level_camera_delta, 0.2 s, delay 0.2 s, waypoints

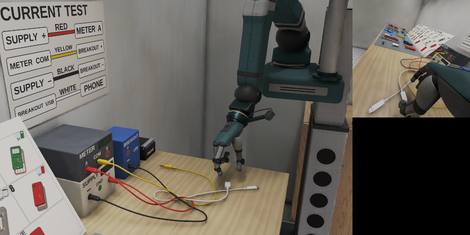R 151 457 848, 9 95 -29, -82 -9 -56, 36, tips 16 11 121, 15 82 121, 6 44 74. Base. Camera 1330, 0 33 94, 100 0 0

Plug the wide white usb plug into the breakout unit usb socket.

R497522497489521483487t501509486i501493487m500500501 B500500500
